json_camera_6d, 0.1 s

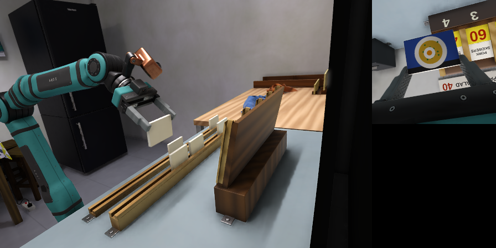R -68 -11 555, 71 65 -27, 57 -30 76, 87. Camera 373, -11 -95 -30
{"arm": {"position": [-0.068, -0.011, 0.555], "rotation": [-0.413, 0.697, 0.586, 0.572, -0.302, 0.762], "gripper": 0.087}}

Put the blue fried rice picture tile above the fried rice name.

{"arm": {"position": [-0.008, -0.054, 0.587], "rotation": [-0.435, 0.676, 0.594, 0.565, -0.309, 0.765], "gripper": 0.077}}
